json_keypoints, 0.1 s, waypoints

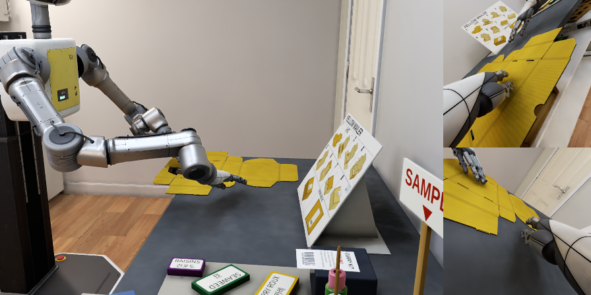R 723 -266 755, 9 21 -97, 41 88 23, 40, tips 30 105 101, 29 155 104, 5 166 110, -19 156 105. L 514 79 746, 11 -6 -99, -86 50 -13, 39, tips 31 -105 101, 29 -156 104, 5 -165 110, -19 -157 105. Base. Camera 891 -1530 1275, -12 96 -26, 99 12 -1
{"right": {"points": [712.4, -291.5, 872.3, 710.6, -292.3, 748.7, 735.3, -239.8, 762.3], "thumb": [30.4, 104.5, 101.2], "index": [28.7, 154.8, 104.3], "middle": [4.6, 166.0, 109.9], "ring": [-19.3, 156.2, 105.5]}, "left": {"points": [500.2, 85.6, 864.8, 488.3, 93.4, 742.0, 539.3, 63.8, 749.6], "thumb": [30.5, -104.8, 100.8], "index": [28.9, -155.6, 104.0], "middle": [5.2, -165.3, 110.3], "ring": [-19.2, -156.9, 105.3]}, "base": [0.0, 0.0, 0.000]}

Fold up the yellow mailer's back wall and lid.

{"right": {"points": [736.4, -301.2, 850.7, 739.8, -287.8, 727.9, 754.9, -234.6, 748.2], "thumb": [30.1, 104.7, 101.4], "index": [28.8, 155.7, 104.3], "middle": [4.5, 165.1, 110.8], "ring": [-19.4, 156.3, 105.4]}, "left": {"points": [492.0, 85.6, 842.8, 492.6, 93.0, 719.4, 542.6, 63.3, 732.2], "thumb": [30.2, -104.9, 100.7], "index": [29.0, -154.7, 105.0], "middle": [4.6, -165.1, 110.3]}, "base": [0.4, 0.0, 0.000]}
